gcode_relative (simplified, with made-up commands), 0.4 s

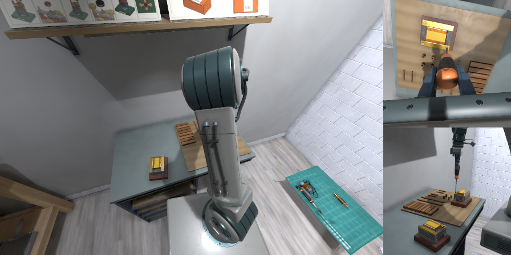R 486 -105 268, 1 -2 -100, -40 92 -2, 31. Base. Camera 1 137 749, 67 -11 -73, -17 -99 0

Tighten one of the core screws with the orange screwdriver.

G91 G1 X0.1 Y-0.5 Z2.6 A-0.1 B0.6 C33.2 S21.4
